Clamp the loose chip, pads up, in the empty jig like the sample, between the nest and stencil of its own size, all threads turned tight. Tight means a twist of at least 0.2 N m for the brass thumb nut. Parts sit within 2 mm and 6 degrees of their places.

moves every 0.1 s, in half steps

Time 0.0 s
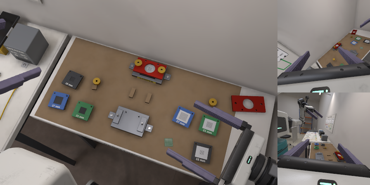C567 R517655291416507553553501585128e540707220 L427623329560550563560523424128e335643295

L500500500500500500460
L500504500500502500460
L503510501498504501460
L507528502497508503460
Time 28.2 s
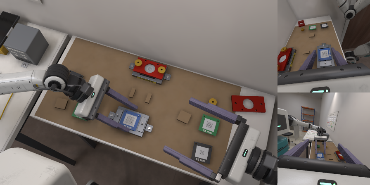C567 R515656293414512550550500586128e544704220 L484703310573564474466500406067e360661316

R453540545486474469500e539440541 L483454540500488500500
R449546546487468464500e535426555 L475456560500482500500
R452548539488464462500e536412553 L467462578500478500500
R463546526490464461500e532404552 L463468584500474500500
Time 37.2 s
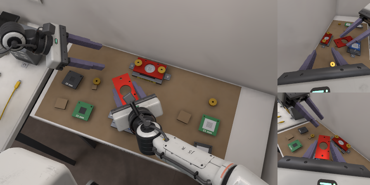C567 R478691332468561572591499541055e548612240 L460685358576564512516500401067e347652308

R477504460495444498500
R488504455495446498500
R498502454497448497500
R508504452496450495500
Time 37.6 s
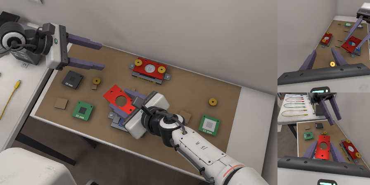C567 R474691323445563554570500572055e541600237 L460685358576564512516500401067e347652308

R518508451495452493500e496496500
R521514452496456495500e520518501
R520522463497468497500e527528505
R515526477497480497500e524530506
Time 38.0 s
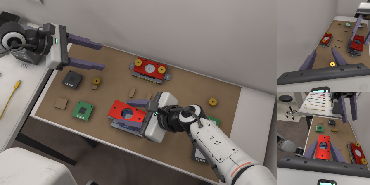C567 R479695312432567529539499592055e543602237 L460685358576564512516500401067e347652308

R509522488499490498500e517524506
R501514497500496500500e512516504
hold
hold
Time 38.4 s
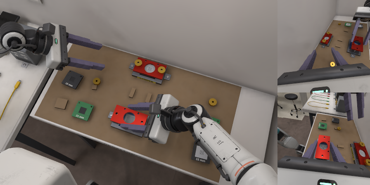C567 R480698311431568525534500594055e546606238 L460685358576564512516500401067e347652308

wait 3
R500500500
R500504500
R501506502e508510499
R501508502501500497500e511512500
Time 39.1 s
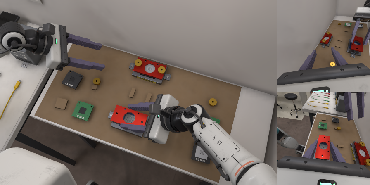C567 R480699311431568525534500594055e546607238 L460685358576564512516500401067e347652308

R500510500e509510501
R499510498e509512501
R500510500e509514501
R500510500e509514501
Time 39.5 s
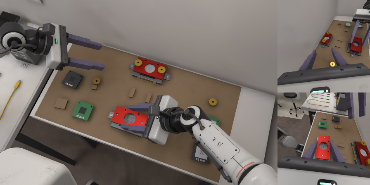C567 R480701311432569525534499594055e548610238 L460685358576564512516500401067e347652308

R500510500e509514501
R500510500e509512501
R500508500e509512501
R500506500e509512501
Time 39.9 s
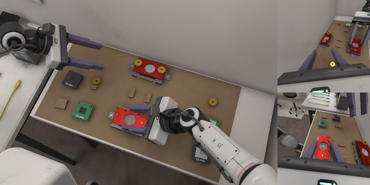C567 R480703311432569526534499594055e550613238 L460685358576564512516500401067e347652308

R500504500
hold
R500500500500500500510
hold
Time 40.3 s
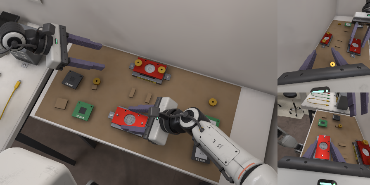C567 R480704311432569526534499594055e551614238 L460685358576564512516500401067e347652308

hold
hold
hold
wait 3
R500494500
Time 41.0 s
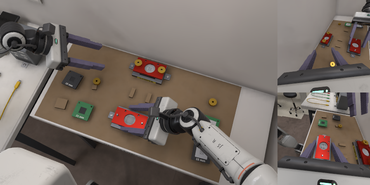C567 R480704311432569526534499594065e551614238 L460685358576564512516500401067e347652308

R503486501e504496492
R511472502500496496500e504490488
R525462506501490491478e504488488
R550468509503478484500e504496494
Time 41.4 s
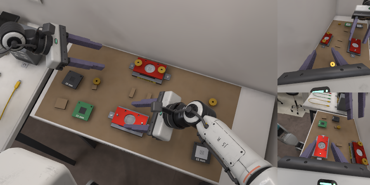C567 R484697312434572522528497596065e552612236 L460685358576564512516500401067e347652308

R573482514504468475500e505512502
R590492518506464470500e506526511
R597498520507462466500e501530519
R601504518506460464500
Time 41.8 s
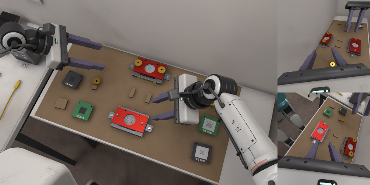C567 R502695315446584510503490599043e553616238 L460685358576564512516500401067e347652308

R599506521507460466500
R597506522505460466500e476522532
R599508521506460464500e478524532
R602510522507460466500e472518529
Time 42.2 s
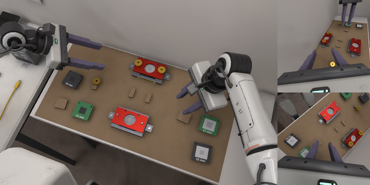C567 R528697320471596500466490593043e548621245 L460685358576564512516500401067e347652308

R600512523507460466500e474522529
R596514524507462466500e479524525
R587518523505464468500e482524521
R564524519504472477500e488520513
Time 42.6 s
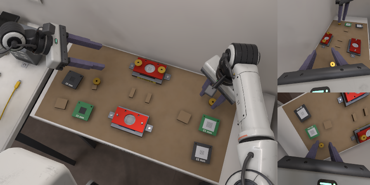C567 R546700324493600499442497581043e543627251 L460685358576564512516500401067e347652308

R541528513503482486500
R519522506501492491500
R505512502
R501504502502500499500
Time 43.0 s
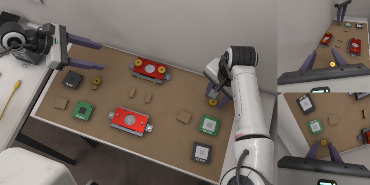C567 R552704326500600500435500576043e542629252 L460685358576564512516500401067e347652308

R500502500
R500500500
hold
hold
hold
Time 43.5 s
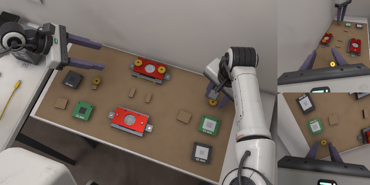C567 R552704326500600500435500576043e543629252 L460685358576564512516500401067e347652308

R498502501500498500500
R500506500500494500500
R500514500500492500500
R501518502500490500500
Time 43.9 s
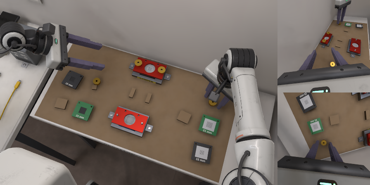C567 R552707326500600500432500573043e543630252 L460685358576564512516500401067e347652308

R501520502498492501500
R500520500
R500514500
R500508500
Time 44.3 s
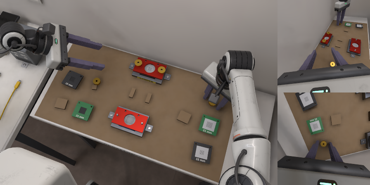C567 R552710326500600499430500571043e543633253 L460685358576564512516500401067e347652308

R500504500
hold
hold
R502500499500500500473
hold
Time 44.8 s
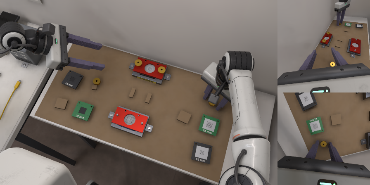C567 R552710326500600499430500571043e543633253 L460685358576564512516500401067e347652308

R500500500
hold
hold
hold
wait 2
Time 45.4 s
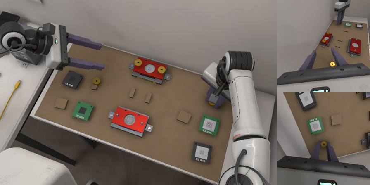C567 R552710326500600499430500571025e543633253 L460685358576564512516500401067e347652308

R500494500
R497486499
R492472496500498500500
R483462494500494500500
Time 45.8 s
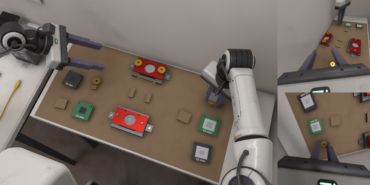C567 R551706326500600500429500570025e543631252 L460685358576564512516500401067e347652308

R466458489500488500500
R446464481500484500500
R430472477500480500500
R419478472500476500500
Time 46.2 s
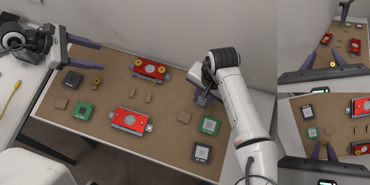C567 R538699322500600500420500560025e544622248 L460685358576564512516500401067e347652308

R412482470498474501500
R410484469499472503500
R410486469499472503500
R411488471500472500500
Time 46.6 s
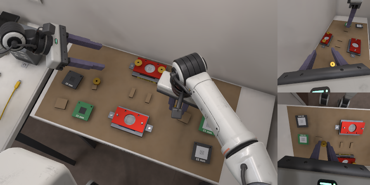C567 R518695315500600500409500541025e543615246 L460685358576564512516500401067e347652308

R410490469500472500500
R410494469499474503500
R416500473499476503500e473486508
R425506476498478501500e471488508
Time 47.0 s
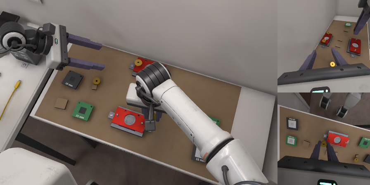C567 R498695309500600500403500523025e538611247 L460685358576564512516500401067e347652308

R446514481500484500500
R469520490500490500500
R486516497
R496510500
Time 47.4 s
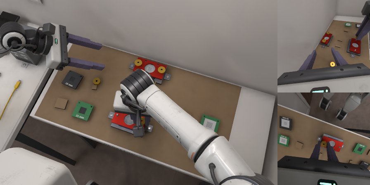C567 R492698307500600500401500516025e535611249 L460685358576564512516500401067e347652308

hold
R502502499
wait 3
R500500500
R500502500
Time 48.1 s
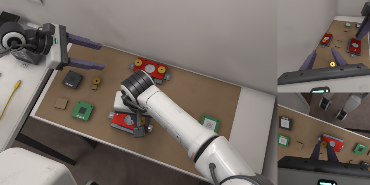C567 R492699307500600500401500516025e535611249 L460685358576564512516500401067e347652308

R500504500
R500506500
R500508500
R500510500
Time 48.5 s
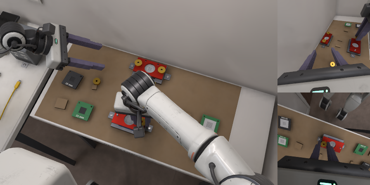C567 R492700307500600500401500516025e535612249 L460685358576564512516500401067e347652308

R501510502
R503508501
R502506499
R500506500
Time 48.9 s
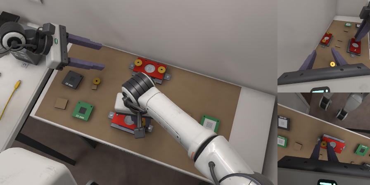C567 R492702307500600500401500516025e535613250 L460685358576564512516500401067e347652308

hold
hold
R502504499500546500500
R502504499500594500500e483476495
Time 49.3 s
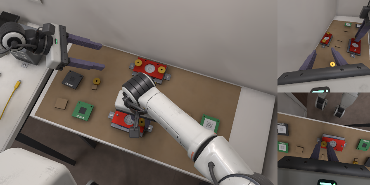C567 R492702307500600500408500540025e535612249 L460685358576564512516500401067e347652308

R500504500500610500500
R500504500500612500500
R500504500500612500500e471474496
R500504500499612498500
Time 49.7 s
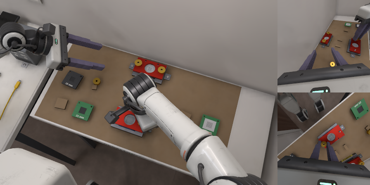C567 R492702307500600500469500595025e530606248 L460685358576564512516500401067e347652308

R500504500499612498500
R500504500500612500500
R498504501500612500500e482488498
R499504503499612498500e494496500
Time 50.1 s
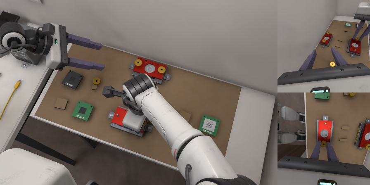C567 R492702307500600499552501586025e525602247 L460685358576564512516500401067e347652308

R499504503500612500500e501502502
R499504503502612499500e503502501
R501504502502612499500e503502501
R501504502502612499500e498500501
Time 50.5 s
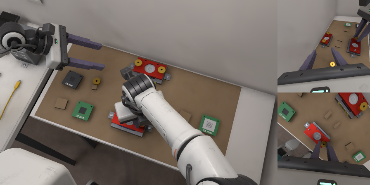C567 R492702306500600500598500517025e525602247 L460685358576564512516500401067e347652308

R501504504500612500500e498500501
R501504504500612500500e501504502
R501504504502612499500e500500500
R501504504501612497500e496498500
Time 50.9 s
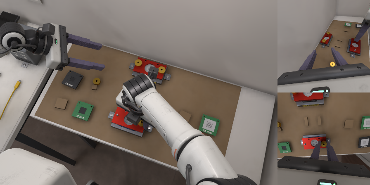C567 R492702307500600500578500437025e525602247 L460685358576564512516500401067e347652308

R503504503499612498500e496500501
R503504503500612500500e501502502
R503502501502612499500e500500500
R503502501501612497500e494496500
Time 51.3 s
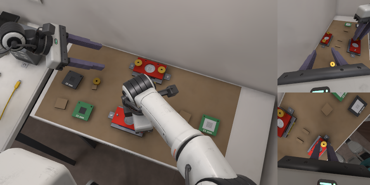C567 R492702307500600500504500400025e524602247 L460685358576564512516500401067e347652308

R503502501499612498500
R503502501500604500510
R503502501499564498508
hold
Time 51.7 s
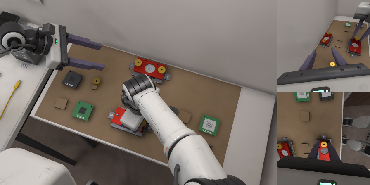C567 R492702307500600499446500416035e520599247 L460685358576564512516500401067e347652308

R500502500500502500500
R500500500500492500500
R500500500500454500500
R500500500500412500500
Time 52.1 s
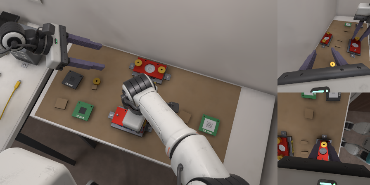C567 R492703307500600500468500405033e521600247 L460685358576564512516500401067e347652308

R500500500500394500500 L500500500
R500500500500392500500
R500500500501392502500
R500500500501392502500
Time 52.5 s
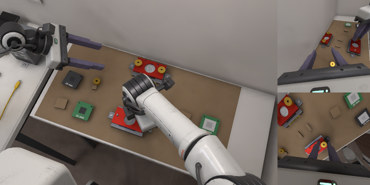C567 R492702307500600500540500408033e529606248 L460685358576564512516500401067e347652308

R500500500500392500500
R500500500500392500500
R500500500500392500500e517522505
R500502500500392500500
